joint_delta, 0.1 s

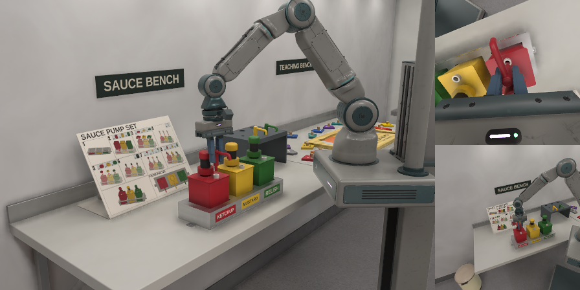R joints 0 29 19 104 -7 49 75, 531 136 204, -4 6 -100, 81 58 0, 16. Torso joints 569. Base. Camera 508 1374 564, 1 -97 -25, -100 -1 -1

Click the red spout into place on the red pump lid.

R499501499501500497502484 B500500500
